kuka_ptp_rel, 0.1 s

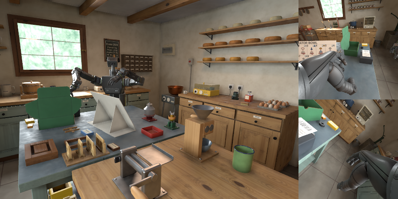R joints 125 34 -138 86 82 -70 100, 617 -303 122, 0 0 -100, 62 -79 0, 62, tips 13 2 105, 20 76 106, 5 77 105, -8 34 56, -18 33 50. L joints 99 43 -74 75 107 -66 30, 618 139 283, -15 -57 -81, -97 26 0, 25, tips 13 -13 90, 14 -66 91, 5 -37 62, -8 -34 55, -18 -33 50. Torso joints 599. Base. Camera 2258 709 491, -97 -10 -20, -11 99 2

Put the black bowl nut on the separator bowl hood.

R: PTP_REL {A1 0.09, A2 0.03, A3 -0.01, A4 0.14, A5 -0.03, A6 -0.04, A7 0.08}
R: GRIP(62.2)
L: PTP_REL {A1 0.01, A2 0.10, A3 0.02, A4 0.15, A5 0.00, A6 0.01, A7 0.06}
SET_base({forward 20.8, left -21.4, turn_left 1.97})
